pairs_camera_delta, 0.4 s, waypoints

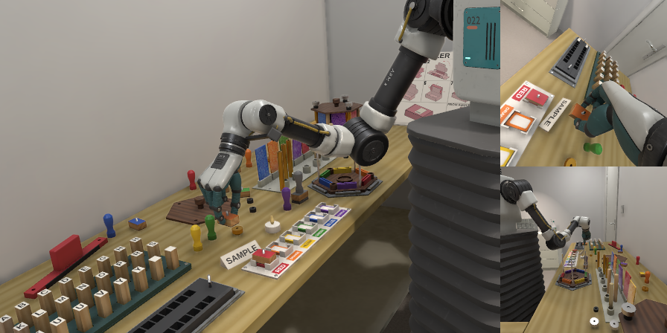R -50 108 1115, 10 94 32, -63 31 -72, 12, tips 16 27 124, 15 64 125, 7 45 63, -10 43 56, -22 41 51. Base. Camera 546, -10 -94 -32

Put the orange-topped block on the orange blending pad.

position x=+100 y=+17 z=-13 rotation rx=-0.1 ry=-0.5 rz=-0.2 grip=-12 thumb thumb_x=+2 thumb_y=+19 thumb_z=-5 index index_x=+3 index_y=-18 index_z=-6 middle middle_x=+0 middle_y=+0 middle_z=+0 ring ring_x=+0 ring_y=+0 ring_z=+0 little little_x=+1 little_y=-1 little_z=+0 | base forward=-1 left=+0 turn_left=+0.0
